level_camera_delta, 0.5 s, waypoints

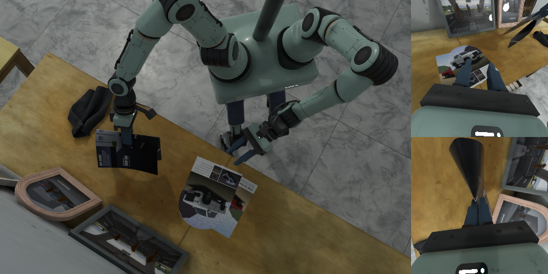R -238 1235 386, -5 87 -49, -14 -50 -86, 6. L 107 1253 332, -77 42 -48, -49 10 87, 37. Camera 2131, 1 95 30, 100 -1 0

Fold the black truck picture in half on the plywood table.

R503514498455488505501 L375504516515500491491
